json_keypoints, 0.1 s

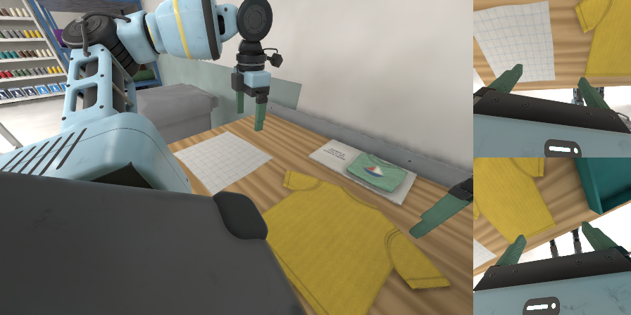R 431 30 224, 0 0 -100, 0 -100 0, 110. L 372 469 224, 0 0 -100, 0 -100 0, 110. Base. Head 68 38. Camera 178 80 418, 30 73 -62, 93 -38 0
{"right": {"points": [431.1, 29.9, 344.4, 431.1, 94.9, 224.4, 431.1, -35.1, 224.4]}, "left": {"points": [371.8, 468.9, 344.4, 371.8, 403.9, 224.4, 371.8, 533.9, 224.4]}, "base": [0.0, 0.0, 0.000], "head": [1.186, 0.664]}

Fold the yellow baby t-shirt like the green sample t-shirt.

{"right": {"points": [431.0, 29.9, 344.4, 431.1, 94.9, 224.4, 431.1, -35.1, 224.4]}, "left": {"points": [371.7, 469.0, 344.3, 371.8, 404.0, 224.3, 371.7, 534.0, 224.3]}, "base": [-2.1, 15.4, -0.012]}
